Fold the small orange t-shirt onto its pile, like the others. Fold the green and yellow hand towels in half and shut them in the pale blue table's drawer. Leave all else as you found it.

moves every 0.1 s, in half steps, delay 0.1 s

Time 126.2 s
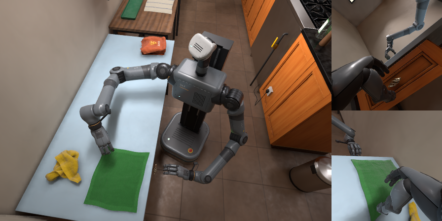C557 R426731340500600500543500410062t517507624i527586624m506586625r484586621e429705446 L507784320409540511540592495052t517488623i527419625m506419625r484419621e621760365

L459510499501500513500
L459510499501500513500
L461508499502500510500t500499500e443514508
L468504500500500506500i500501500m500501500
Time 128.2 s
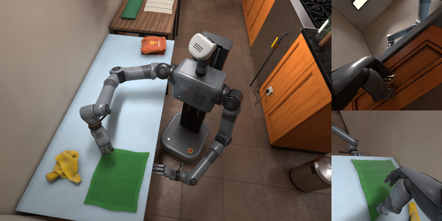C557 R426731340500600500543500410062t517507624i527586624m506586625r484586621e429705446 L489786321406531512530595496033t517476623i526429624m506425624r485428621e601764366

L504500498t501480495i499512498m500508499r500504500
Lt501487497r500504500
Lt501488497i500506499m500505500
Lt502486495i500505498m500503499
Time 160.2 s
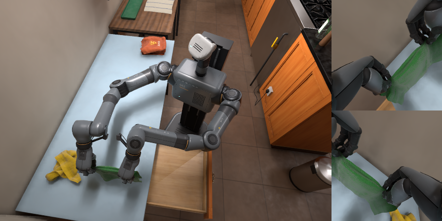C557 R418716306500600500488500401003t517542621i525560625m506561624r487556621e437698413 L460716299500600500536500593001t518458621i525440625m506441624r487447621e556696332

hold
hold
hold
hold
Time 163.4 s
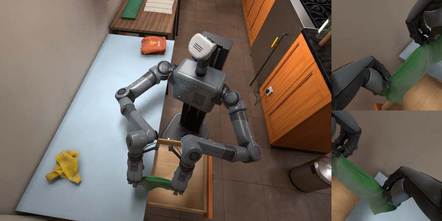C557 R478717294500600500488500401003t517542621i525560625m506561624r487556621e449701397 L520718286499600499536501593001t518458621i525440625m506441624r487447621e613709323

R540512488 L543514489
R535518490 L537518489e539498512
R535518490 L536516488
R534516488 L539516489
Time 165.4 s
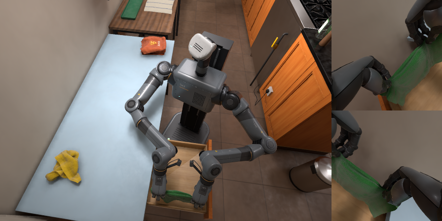C557 R500746282499599490488490401003t517542621i525561625m506562624r487556621e460715391 L542746275499599490536510593001t518458621i525440625m506441625r487447621e636719336

R497540493494500502500 L501540491494500500500
R498524496496500502500 L500526494
hold
R498502501
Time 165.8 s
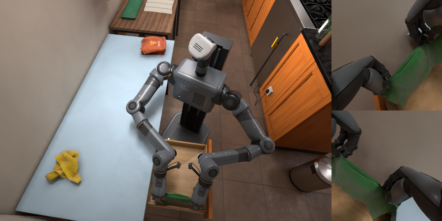C557 R500752281498599487488487402003t517542621i525561625m506562624r487556621e460718391 L542753273498599487536513592001t518458621i525440625m506441625r487447621e636721337

hold
hold
hold
hold
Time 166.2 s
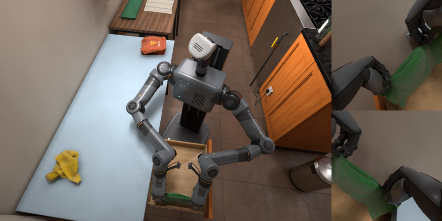C557 R500752281498599487488487402003t517542621i525561625m506562624r487556621e460718391 L542753273498599487536513592001t518458621i525440625m506441625r487447621e636721337

hold
hold
hold
hold
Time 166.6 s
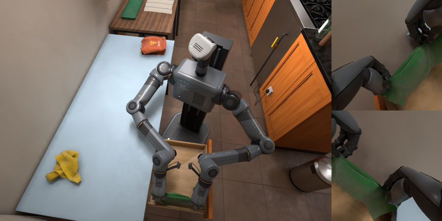C557 R500752281498599487488487402003t517542621i525561625m506562624r487556621e460718391 L542753273498599487536513592001t518458621i525440625m506441625r487447621e636721337

hold
hold
hold
hold
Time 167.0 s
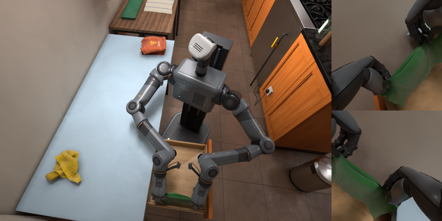C557 R500752281498599487488487402003t517542621i525561625m506562624r487556621e460718391 L542753273498599487536513592001t518458621i525440625m506441625r487447621e636721337

hold
hold
hold
hold
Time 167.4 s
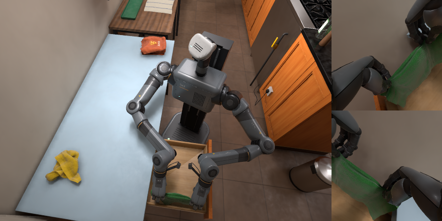C557 R500752281498599487488487402003t517542621i525561625m506562624r487556621e460718391 L542753273498599487536513592001t518458621i525440625m506441625r487447621e636721337

hold
hold
hold
L502502499
R498506494498500501500 L501508493498500501500
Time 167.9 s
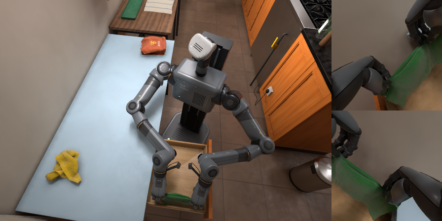C557 R500752281498599487488487402003t517542621i525561625m506562624r487556621e460718391 L542753273498599487536513592001t518458621i525440625m506441625r487447621e636721337

R497512486496500502500 L501514487496500502500
R497516482e507500497 L500516483496500500500m500509496
R495516483497500499500e507498495 L499516481r500501500e497502497
R496516484496500500500 L499516481498500501500t502480491e497500497
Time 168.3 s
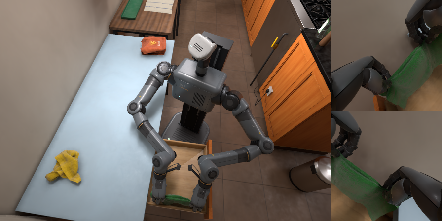C557 R500755278498599485488485402003t517542621i525561625m506562624r487556621e462718390 L542755271498599484536515592001t518458621i525440625m506441625r487447621e635722337

R497516486 L500516485496500502500
R498516494498500501500 L502518495i499518493
R500514504 L502518506
R498516512 L502516510
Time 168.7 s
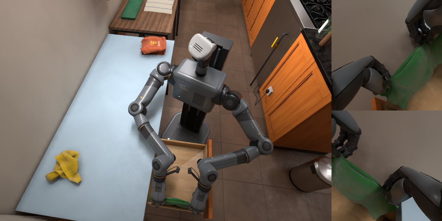C557 R500758276498599483488483402003t517542621i525561625m506562624r487556621e463720390 L542759269497599483536517592001t518458621i525440625m506441625r487448621e635723337

R498516512 L502516510
R500516511 L502516510
R500516511 L503518512
R500516517 L504518516
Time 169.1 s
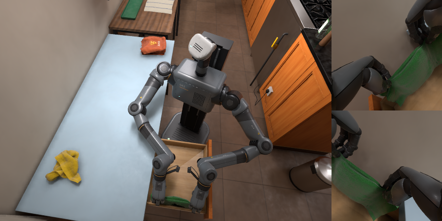C557 R500761278498598483488483402003t517542621i525561625m506562624r487556621e462722392 L542762270497598483536517592001t518458621i525440625m506441625r487448621e636725338

R501518523 L505518522
R500518526 L503516524
R500516526 L503516524
R502518525 L503518524
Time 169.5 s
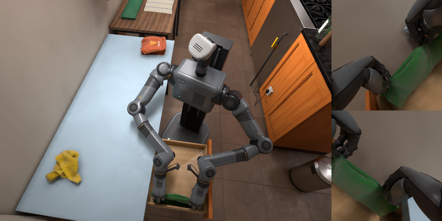C557 R500765282498598483488483402003t517542621i525561625m506562624r487556621e460725395 L542765275497598483536517592001t518458621i525440625m506441625r487448621e638726340

R502518525 L504520526
R502518525 L503518524
R502516525 L503518524
R502518525 L503518524
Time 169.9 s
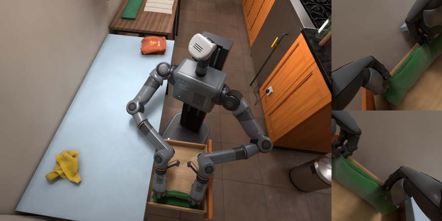C557 R501768288498598483488483402003t517542621i525561625m506562624r487556621e458728399 L543769280497598483536517592001t518458621i525440625m506441625r487448621e639728343

R502518525e487506516 L506520526
R502518525 L504518526
R502516525 L503518524
R502518527 L503516524
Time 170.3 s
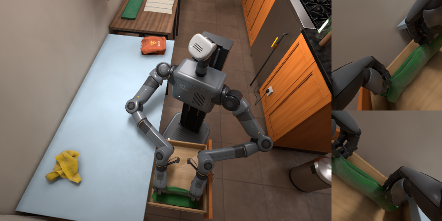C557 R502772293498598483488482402003t517542621i525561625m506562624r487556621e455730403 L544773286497598483536517592001t518458621i525440625m506441625r487448621e641730345

R502516525 L503516524e507500508
R500510517 L502510516
L502504506
L502502499
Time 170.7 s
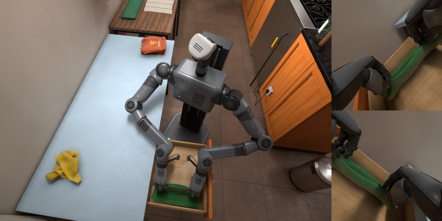C557 R502775297498598483488483402003t517542621i525561625m506562624r487556621e454731405 L544775290497598483536517592001t518458621i525440625m506441625r487448621e642730346

hold
R498502501 L500502500
R499506509 L501506508
R501512519 L504512516
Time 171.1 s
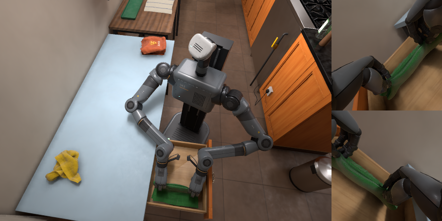C557 R502775297498598483488483402003t517542621i525561625m506562624r487556621e454732405 L544775290497598483536517592001t518458621i525440625m506441625r487448621e642730347

R502514521 L505516522
R502516521 L503516523
R500516522 L502516521
R501516523 L503516523
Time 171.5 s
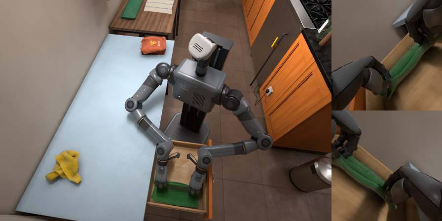C557 R503778301498598483488483402003t517542621i525561625m506562624r487556621e453734409 L545778294497598483536517592001t518458621i525440625m506441625r487448621e643732349

R503516523 L505516522
R503516523 L504516520
R500516522 L502516521
R500516522 L503516523
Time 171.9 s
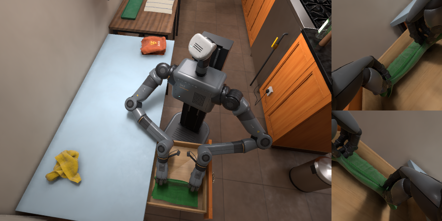C557 R503781306498598483488482402003t517542621i525561625m506562624r487556621e452736412 L545782298497598483536517592001t518458621i525440625m506441625r487448621e644734351

R503516523 L503516523
R502516521 L503516523
R502516521 L505518522
R502514521e493502514 L504516520
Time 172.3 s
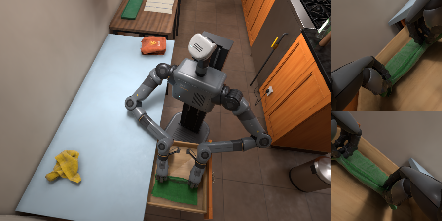C557 R504785311498598483488483402003t517542621i525561625m506562624r487556621e452738416 L546785303497598483536517592001t518458621i525440625m506441625r487448621e645735353

R501516523 L502516521
R502516521 L502516521
R501508513
L502504504
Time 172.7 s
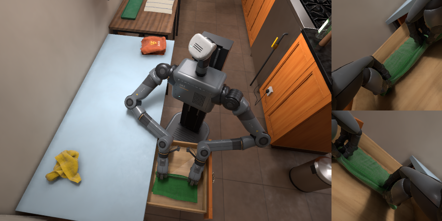C557 R504787315498598482488482402003t517542621i525561625m506562624r487556621e451739418 L546788307497598483536517592001t518458621i525440625m506441625r487448621e646737355

R499504503
L501500502
Rt502517493i499485494m500493497 Lm500509496e500494494
R498504505t502514495i499487496m500494498 L501500502t501486494i499514495m500507497r500498500
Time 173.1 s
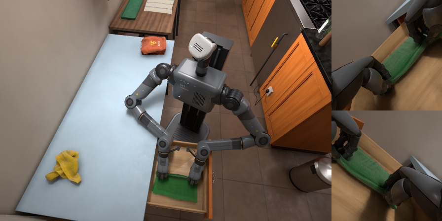C557 R505787315498598482488482402003t517542621i525561625m506562624r487556621e451739418 L546788308497598483536517592001t518458621i525440625m506441625r487448621e646736355

R499504507t501512496i499488496 L500500504t500499500i500505498m500502499r499494500
R499506509t501507498i499490497m500495499r500501500 L500500506t499508502i500500499m500499500r499493500
R499506509t500497500i500496498m500498499r500504500 L500500506t499509502i500500499r499493500
R498506512t499489502i500501500m500501500r499507500 L500500506t498512502i500496500m500496500r499493500
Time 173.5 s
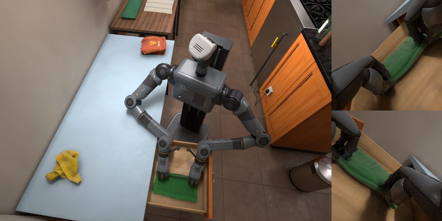C557 R505787315498598482488482402004t517541622i525561625m506562625r487557621e451739419 L547789308497598483536517592007t517464623i525440624m506440625r486441621e646736355

R498506512i500500499m500500499r500505500 L499498507t499506501i500497501m500498500r500497500
R498506512t500487502i501506500m500505500r499507500 L499498507t500506500i501494500m500494500r499494500
R498506512t500495501i500503500m500502500r500503500 L499498507t500501500i500499500m500498500r500498500
R498508512t500493500i501507500m500506500r499507500 L496498506t500505500i501494500m500494500r499494500
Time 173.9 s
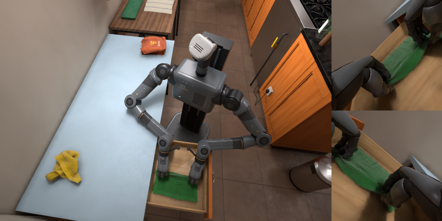C557 R505787317498598482488482402019t517529624i525564624m506564624r486564621e450739420 L547789310497598483536517592019t517471624i525436625m506436625r486436621e647736356

R497508510t500499500i500502500m500502500r500502500 L496500506t500501500i500499500m500499500r500499500
R498508512t500494500i501506500m500507500r499506500 L499500507t500506500i501493500m500494500r499494500
R499508513t500499500i500501500m500502500r500501500 L500498506t500501500i500499500m500499500r500499500
R499508513t500494500i501506500m500507500r499507500 L500498506t500506500i501494500m500494500r499494500
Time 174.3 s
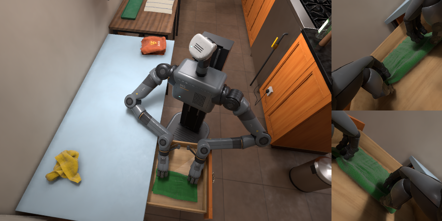C557 R505787317498598482488482402028t517524624i526569625m506569625r485569621e450740421 L547789311497598483536517592027t517475624i526431625m506431625r485431621e647736356

R498508512t500499500i500501500m500501500r500501500 L499498507t500501500i500499500m500499500r500499500
R498506516t500495500i500505500m500505500r500505500 L497496510t500506500i501495500m500494500r499494500
R499504520t500498500i500501500m500501500r500501500 L499492513t500501500i500499500m500499500r500499500
R499500520t500496500i500504500m500503500r500504500 L500492517t500504500i500496500m500496500r500496500
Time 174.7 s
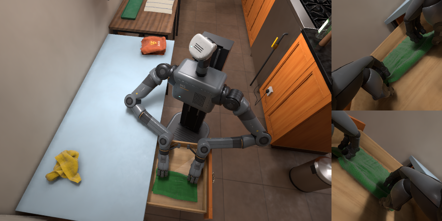C557 R505787320498598482488482402036t517521624i526573625m506573625r485573621e449740422 L547788312497598483536517592036t516479624i526427625m506427625r485427621e647737357

R499498518t500498500i500501500m500501500r500501500 L500492515t500501500i500499500m500499500r500499500
R500494515t500498500i500502500m500502500r500502500 L502494514t500503500i500497500m500497500r500497500
R503492514t500498500 L502494514i500499500m500499500r500499500
R503492512i500502500m500502500r500502500 L503494514t500503500i500498500m500498500r500498500
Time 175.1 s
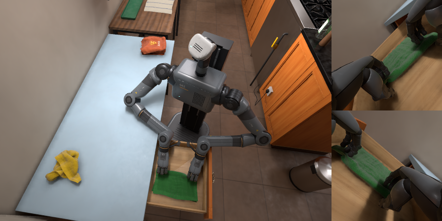C557 R505786323498598483488483402041t516518624i526575625m506576625r485576621e448740425 L547787316497598483536517592040t516481624i526424625m506424625r485424621e648737358

R503488512t500498500i500502500 L503490512
R500472506504500498500i500502500m500502500r500502500e491482493 L500472506504500498500t500502500i500498500m500498500r500498500
R499454498506500500500t500498500i500502500r500502500 L500454500506500498500
R500444496506500500500m500502500 L500446496506500500500t501502500i500498500m500498500r500498500
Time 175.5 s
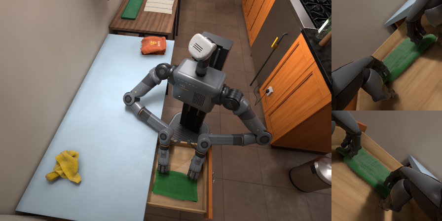C557 R505781325498599484488484402045t516516624i526577625m506578625r485578621e447737423 L548782318498599484536516592045t516484624i526423625m506422625r485422621e648734357

R499446498506500500500t500498500i500502500r500502500 L498446496506500500500e498478479
R498446496508500499500t500498500m500502500 L497444497507500497500t500502500i500498500m500498500r500498500
R498444494508500499500t500498500i500502500m500502500r500502500 L497444497507500497500t500502500e488500487
R500444496506500500500t500498500i500502500r500502500 L495444498506500500500t500502500i500498500m500498500r500498500e470572534
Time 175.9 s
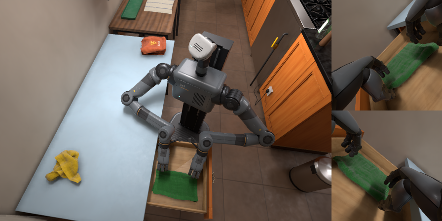C557 R505769325499599490488490401049t516514624i526579625m506580625r484580621e445732419 L547770317499599489536510593048t517485624i526421625m506420625r485421621e648732353

R498446496506500500500 L498446496506500500500e440622565
R493448492506500500500 L503450492506500500500e435596548
R485452484506500500500 L499454487506500498500e450544505
R484456481506500500500 L496456484506500498500
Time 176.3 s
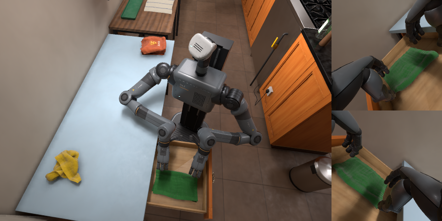C557 R504758323499600494488494401051t516513624i527581625m506581625r484581621e444726415 L547758316499600495536505593051t517487624i527419625m506419625r484419621e636750361

R484456481506500500500 L496456484506500498500
R482454483506500500500 L497454486506500500500
R483456485506500500500 L497458488
R490474491 L497474493502500499500
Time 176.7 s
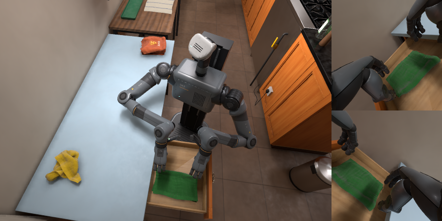C557 R501748320500600499488499401051t516513624i527581625m506581625r484581621e444720411 L547748313499600499536501593051t517487624i527419625m506419625r484419621e630749354

hold
hold
hold
hold
hold
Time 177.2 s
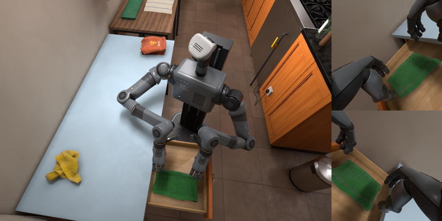C557 R500746319500600500488500401051t516513624i527581625m506581625r484581621e444720410 L546746312500600500536500593051t517487624i527419625m506419625r484419621e629749353

R500502500
R499502498
hold
R500500500
hold
R496498500 L498498501
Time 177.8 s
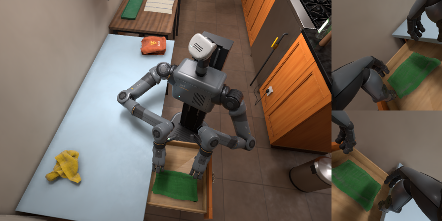C557 R500746319500600500488500401051t516513624i527581625m506581625r484581621e444720410 L546746312500600500536500593051t517487624i527419625m506419625r484419621e629749353

R471488499500506500500 L483486496500506500500
R446476494500512500500e484480513 L464474491500514500500
R434470492500516500500e481476516 L455470490500516500500
R432468493500516500500 L455470490500516500500
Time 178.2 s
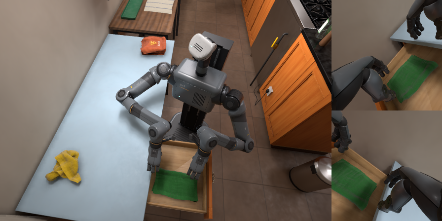C557 R490742318500600500480500402051t516513624i527581625m506581625r484581621e441717413 L540742311500600500543500590051t517487624i527419625m506419625r484419621e623747348

R434470492500516500500 L458470491500518500500
R435470494500514500500 L458470491500516500500
R428478503500514500500 L449478491500512500500
R420490515500514500500 L441488492501508502500
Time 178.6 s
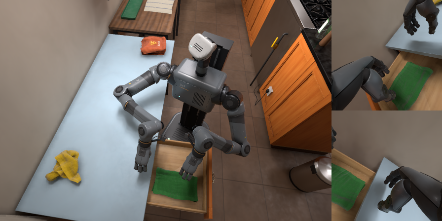C557 R475736317500600500469500405051t516513624i527581625m506581625r484581621e438713417 L530736309501600500554500584051t517487624i527419625m506419625r484419621e613744341

R416494521500512500500 L437490493501506502500
R416492521501512502500 L436490496500506500500
R417492519501512502500 L438490495498506501500
R419492518500512500500e483482539 L438490495498506501500
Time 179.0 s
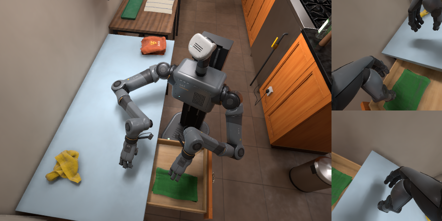C557 R456734321500600500461500408051t516513624i527581625m506581625r484581621e434712426 L516734308500600500558500582051t517487624i527419625m506419625r484419621e602740336

R418492520500512500500 L438490495501506502500
R418492520500512500500 L438490495501506502500
R418492520500512500500 L437490493498508501500
R417492519499512503500 L437490493498508501500
